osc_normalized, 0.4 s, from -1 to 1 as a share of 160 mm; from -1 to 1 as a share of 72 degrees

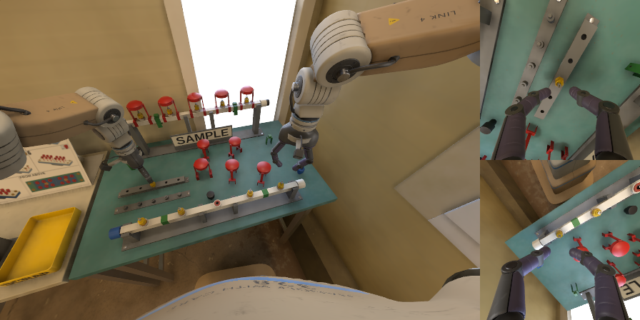R 380 -200 212, -1 1 -100, 44 90 0, 30, tips 0 -23 146, 0 23 146. L 506 291 76, -1 0 -100, 79 61 -1, 29, tips 0 23 146, 0 -23 147. Base. Camera 98 -11 586, 65 -10 -75, -15 -99 0

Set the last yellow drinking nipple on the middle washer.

[0.000, 0.000, 0.000, 0.000, 0.000, 0.000, 0.53, 0.000, 0.000, 0.000, 0.000, 0.000, 0.000, 0.002, -0.001, -0.031, 0.000, 0.000, 0.000, 0.54, 0.000, 0.000, 0.000, 0.000, 0.000, 0.000, 0.000, 0.000, 0.000]
